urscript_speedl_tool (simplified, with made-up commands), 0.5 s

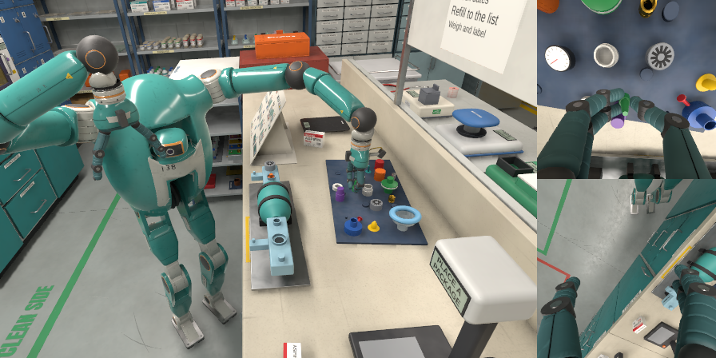R -334 370 668, 0 100 0, 76 0 65, 126, tips 0 -75 146, 12 74 147, -12 74 147. L 255 629 909, -1 100 1, 7 1 -100, 6, tips 0 12 145, 12 -11 146, -12 -10 146. Base. Camera 694, -2 54 84, 100 5 0

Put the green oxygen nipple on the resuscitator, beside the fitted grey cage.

right: speedl(in_tool([0.000, 0.000, 0.000, 0.00, 0.00, 0.00]), a=5)
right: rq_move(0)
right: set_thumb([0.000, 0.000, 0.000])
right: set_index([0.000, 0.000, 0.000])
right: set_middle([0.000, 0.000, 0.000])
left: speedl(in_tool([-0.198, -0.054, -0.088, -0.01, 0.01, 0.02]), a=5)
left: rq_move(255)
left: set_thumb([0.000, -0.002, -0.001])
left: set_index([0.000, 0.000, 0.000])
left: set_middle([0.000, 0.000, 0.000])
set_base([0.000, 0.000, 0.000])
